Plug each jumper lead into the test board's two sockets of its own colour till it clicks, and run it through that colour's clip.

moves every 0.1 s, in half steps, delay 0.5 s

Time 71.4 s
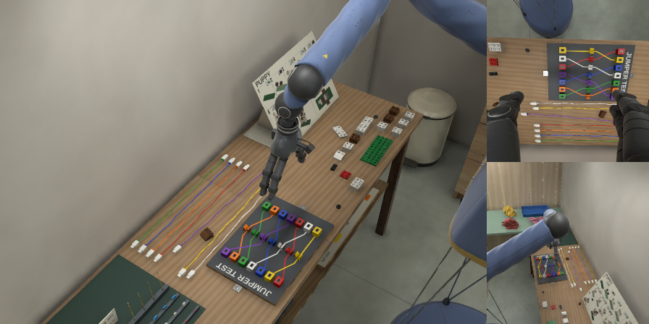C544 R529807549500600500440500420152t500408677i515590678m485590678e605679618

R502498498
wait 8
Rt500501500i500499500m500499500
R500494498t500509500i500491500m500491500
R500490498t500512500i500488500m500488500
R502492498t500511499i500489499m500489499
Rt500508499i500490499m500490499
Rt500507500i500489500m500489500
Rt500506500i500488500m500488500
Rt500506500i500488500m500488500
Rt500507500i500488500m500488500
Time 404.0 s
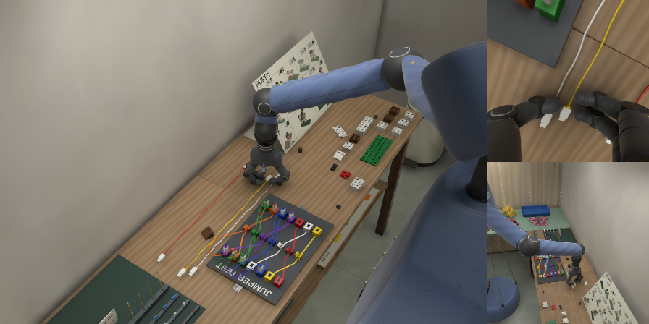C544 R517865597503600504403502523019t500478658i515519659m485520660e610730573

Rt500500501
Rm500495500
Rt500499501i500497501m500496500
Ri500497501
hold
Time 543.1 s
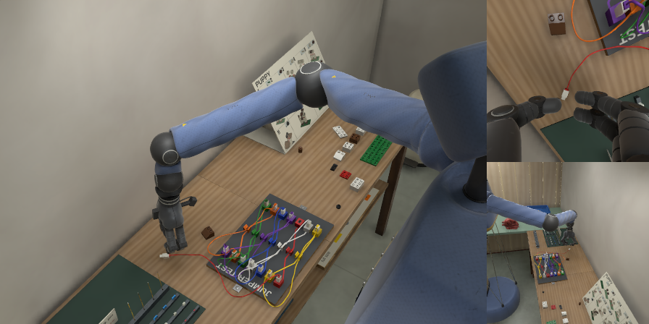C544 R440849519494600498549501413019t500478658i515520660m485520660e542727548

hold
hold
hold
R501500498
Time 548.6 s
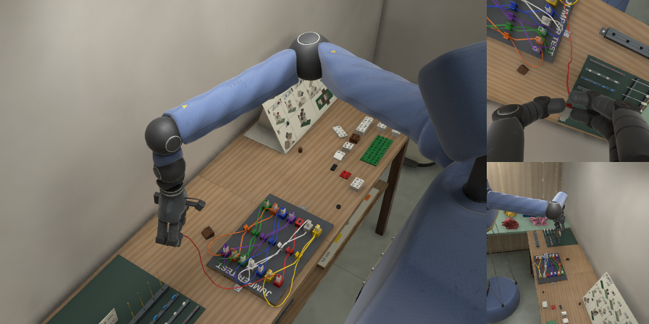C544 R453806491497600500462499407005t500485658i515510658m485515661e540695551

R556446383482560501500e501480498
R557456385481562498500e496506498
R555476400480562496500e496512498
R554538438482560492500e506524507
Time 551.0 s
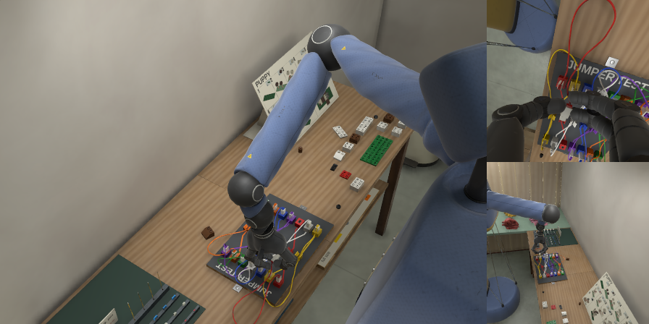C544 R521845498519597514408512537004t500485658i515510658m485515661e556704561

R526476549e558478528
R529478554502500501500e561474529
R530488557e562478528
R529496554
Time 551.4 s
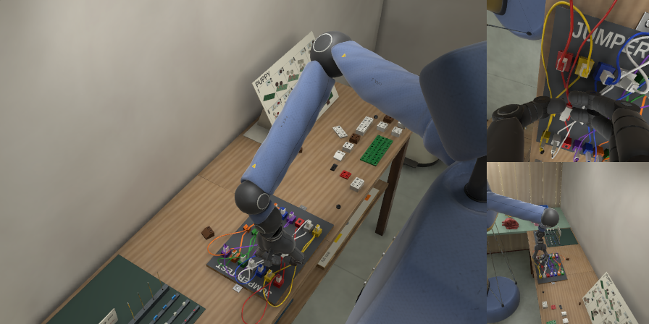C544 R528856508520596520409510539004t500485658i515510658m485515661e562711563

R526500544
R516500523
hold
R499496497
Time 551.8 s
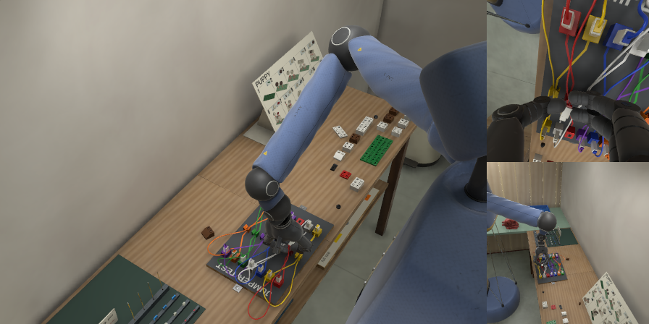C544 R535854520519596521409510539004t500485658i515510658m485515661e575707569

hold
hold
hold
hold
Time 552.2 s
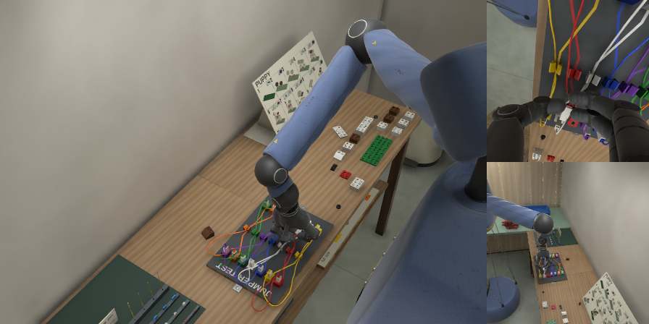C544 R539854528519596521409510539004t500485658i515510658m485515661e581706571

R499496497
hold
hold
R498498499
R490504507507498494500
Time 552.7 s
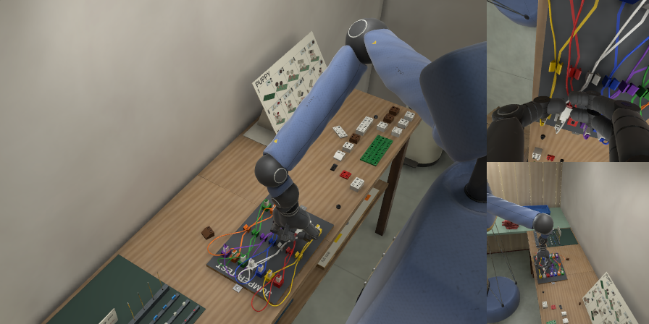C544 R539854528519596521409510539004t500485658i515510658m485515661e581706571

R482510512510494491500
R482516507508494492500
R493520501504498495500
R501522498e486518492
R503520499
R504510495502504501500
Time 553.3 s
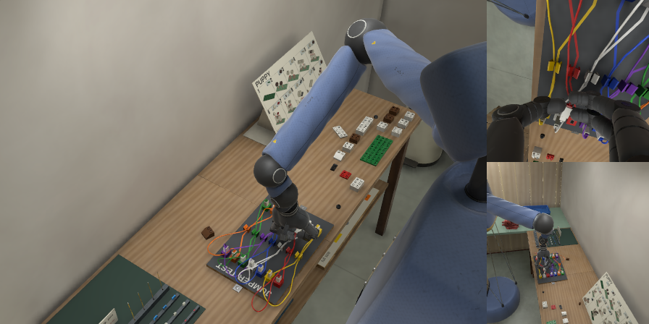C544 R537855529521595524408511539004t500485658i515510658m485515661e575707569

R509502491500508500500
R509498489500508500500
R510498487500508500500
R510498487500508500500
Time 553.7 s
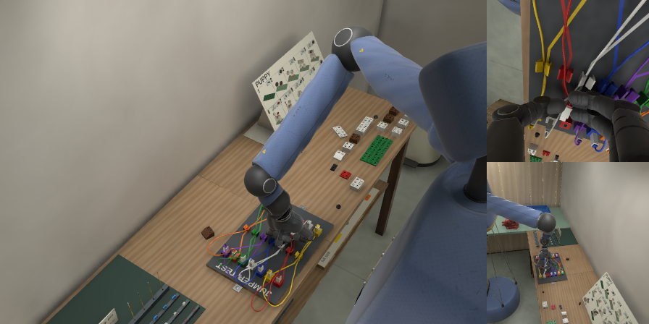C544 R536859530524593527408513538004t500485658i515509657m485515661e572710568

R511498490501510498500
R514498489501512498500
R516498489500514500500
R512498492500510500500
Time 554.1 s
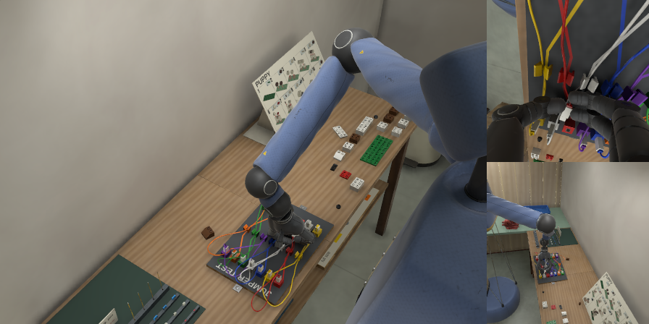C544 R537860529524594525410512543004t500485658i515510657m485515661e573711568

hold
hold
hold
R495494507498494505500
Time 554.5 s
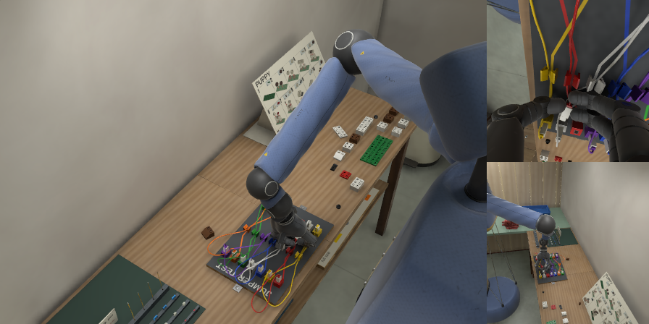C544 R540860527527593523414512550004t500485658i515510657m485515661e574712568

R489492515493486510500
R486492522494482508500e534482513
R486494527497480503500t500509495i500498499m500490495
R484492526500482500500t500514492i500493497m500485493
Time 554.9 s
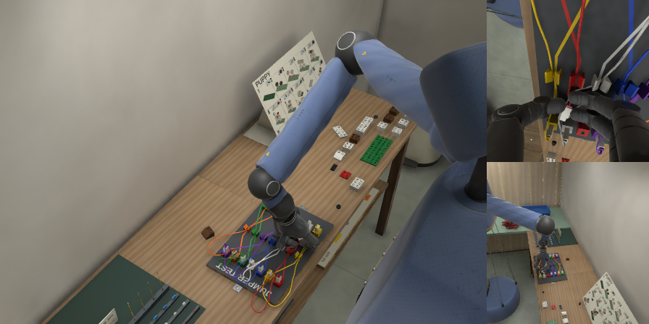C544 R541860526528593522416512552004t500485658i515510657m485515661e575712568

R486488522500484500500t500518488i500490494m500481490
R491490511t500518488i500490495
Rt500518488i500492496m500481491
hold
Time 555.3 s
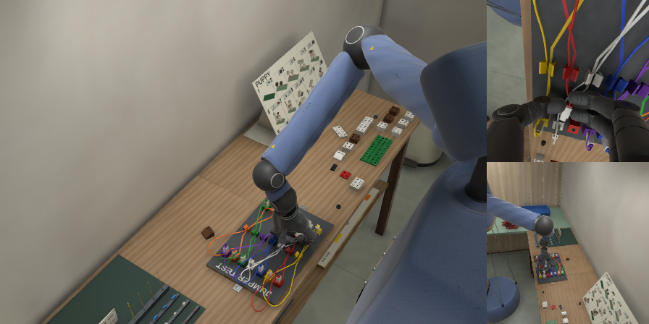C544 R538859531520595522409510541004t500485658i515509657m485515661e580709571

Rt500518487m500480491
Rt500519487
hold
hold
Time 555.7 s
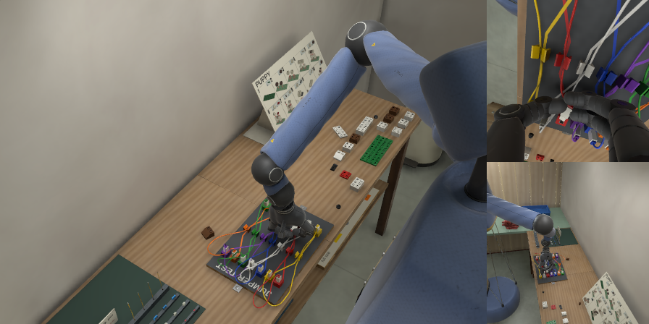C544 R536858535519596523407510535000t500488658i515503654m485514660e581707571

Rt500519486i500493497m500479490
hold
hold
hold
hold
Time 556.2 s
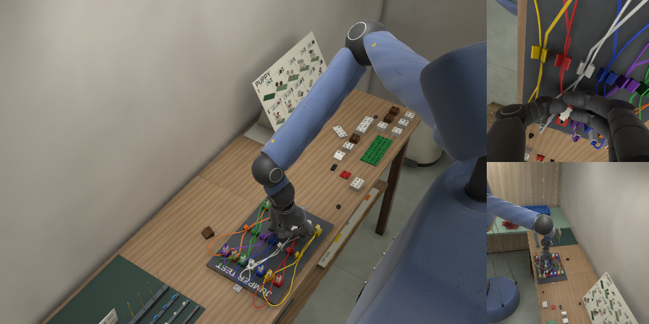C544 R536858535519596523407510535000t500488659i515503655m485514661e581707571

hold
hold
hold
hold
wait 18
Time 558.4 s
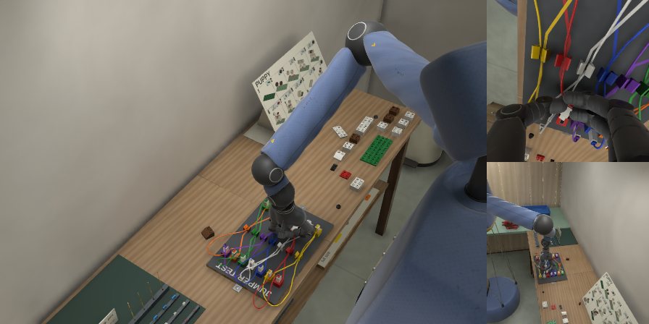C544 R536858535519596523407510535000t500488660i515502656m485514661e581707571

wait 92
R501488503492506514500e550476516
R502478505482514527500e615468531
R506474507478518534500e659478535
R506478507482522540500
R503480508486524542500
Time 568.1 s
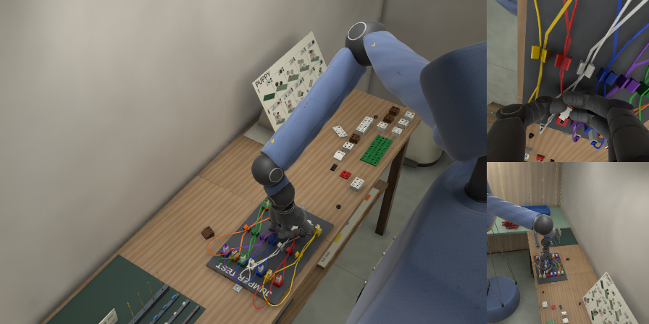C544 R536858535519596523407510535000t500488660i515502656m485514661e581707571

R503482508486524542500
R502484510485526544500
R505484509484528546500e671522480
R507484510483528547500
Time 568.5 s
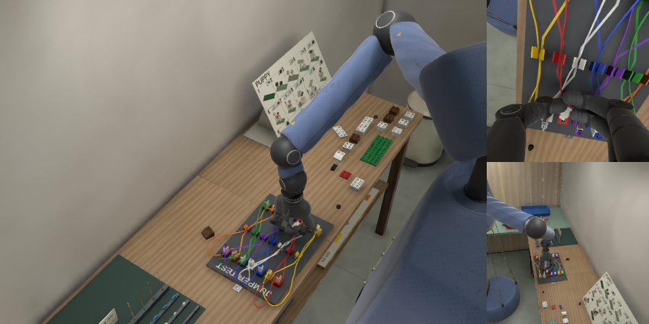C544 R536854536499600509411494546000t500488660i515502656m485514661e609702577

R507482510480530550500
R508482512478532554500
R510484513485532554500
R513490510495532550500
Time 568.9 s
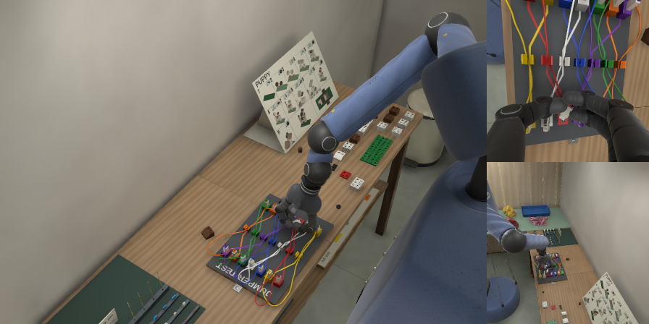C544 R536852538470595502427476563000t500488660i515502656m485514661e642706576

R513492506502534549500e559542469
R514494504503532547500
R514494504504530545500
R514496504504530545500
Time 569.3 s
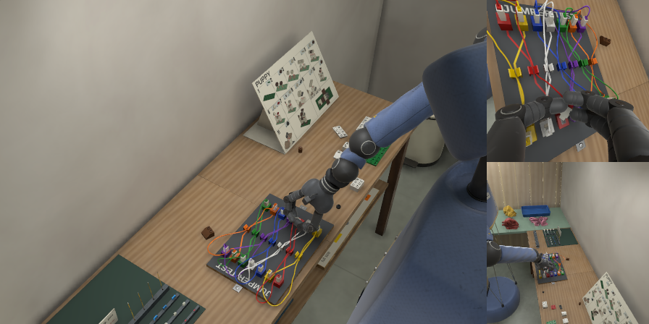C544 R536848540439579501454464581000t500488660i515502656m485514661e672713568

R514498504505528548500
R514498502503524552500
R514498502503522552500e460608478
R513506501503520547500e454610475
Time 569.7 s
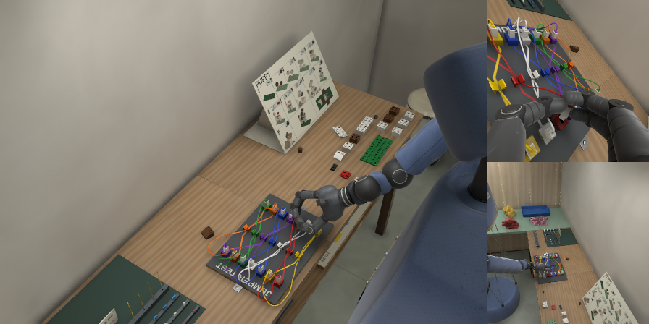C544 R538847542419556517487454588000t500488660i515502656m485514661e679722563

R511516500505518539500e454606471
R507514499505512524500
R503504497504506511500
hold
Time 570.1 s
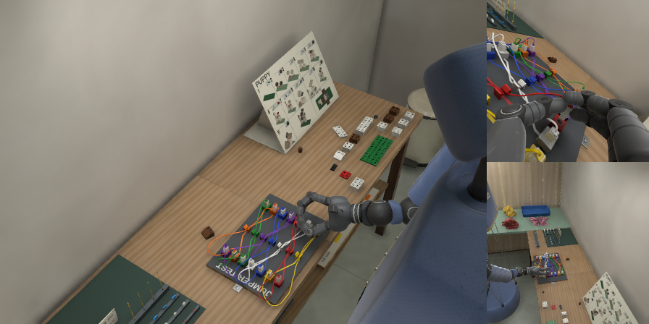C544 R540846544409527533518454587000t500488660i515502656m485514661e674741559

R502498496
hold
hold
hold
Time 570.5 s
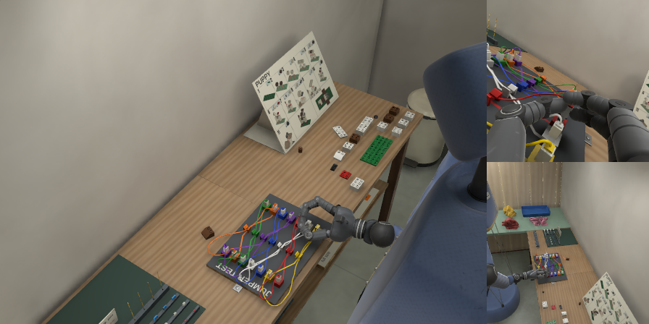C544 R542848545409509540533457584000t500488660i515502656m485514661e668755555

hold
hold
hold
hold
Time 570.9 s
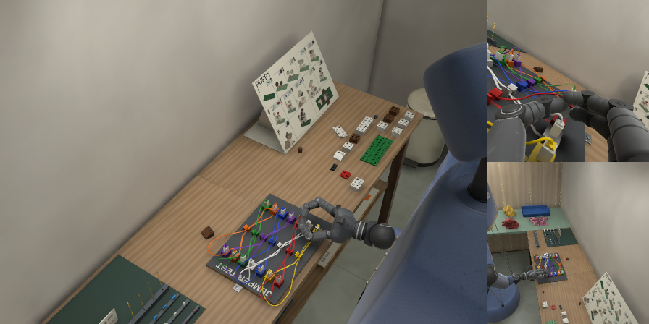C544 R542848545409509541534457584000t500488660i515502656m485514661e668756555

hold
hold
hold
hold
hold
hold
hold
hold
hold
hold
hold
hold
hold
hold
hold
hold
hold
hold
Rt500520485i500494496m500478489
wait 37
R499500497
R496504498e510508491
R496504498e516510489
R501504498e516508489
R498500499e513506490
R498502499e513506490
Re512506492
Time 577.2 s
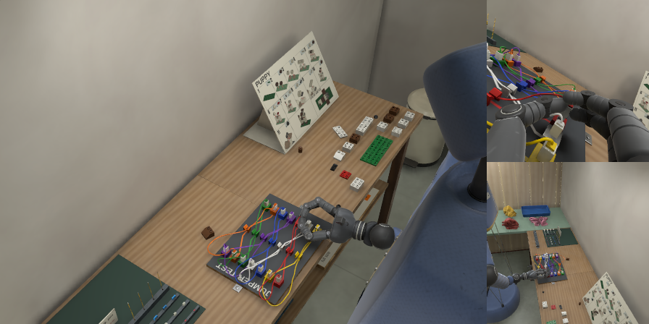C544 R542849545409509541534457584000t500488660i515501655m485513661e669757554

R501502498
R501502498
R501504498
hold
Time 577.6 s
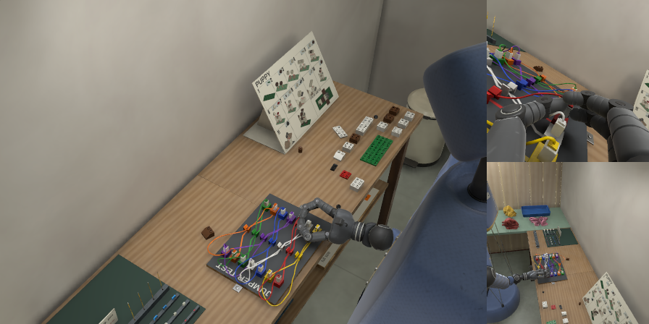C544 R541850545409509541534457584000t500488660i515501655m485513661e671759552

hold
R502502496
hold
hold
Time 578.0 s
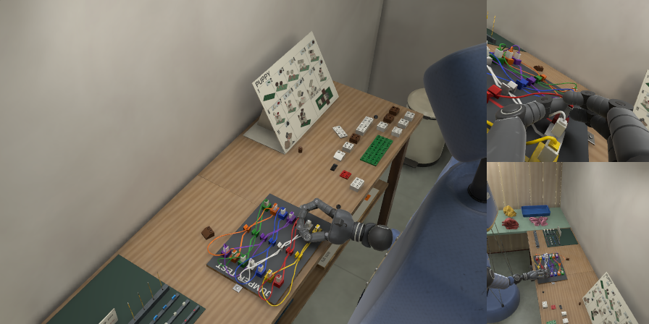C544 R541850545409509541534457584000t500488660i515501655m485514661e672759551

R501500498500496500500
R503502497500492500500
R503506497500492500500
R502512496
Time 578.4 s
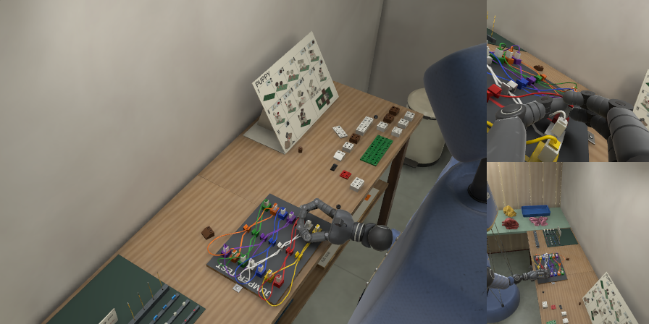C544 R541851545409509541534457584000t500488660i515501655m485514661e672759551

R502516496
R502518496
R502514496
hold
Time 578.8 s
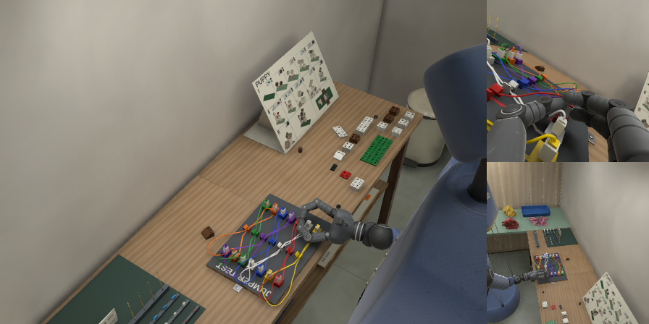C544 R542851545408509538531457585000t500489660i515501655m485514661e673758552

hold
R502504496
R502498496i500493496m500480489
Rt500514489i500498499m500483491
